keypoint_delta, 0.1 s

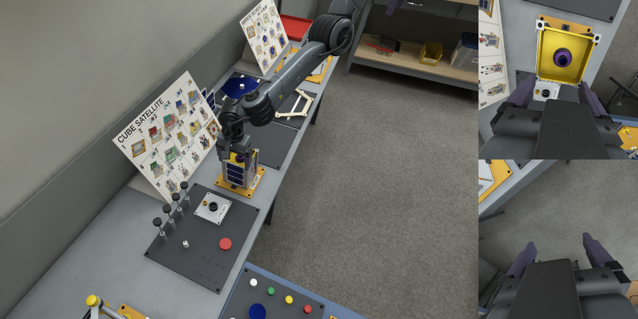R 790 584 1502, 0 100 0, 71 0 70, 94. L -13 719 604, 2 100 3, 91 -1 -42, 86. Base. Camera 862, 0 76 65, 100 0 0

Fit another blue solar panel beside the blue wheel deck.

R500500500 L493476524503500513495499494 B500500500
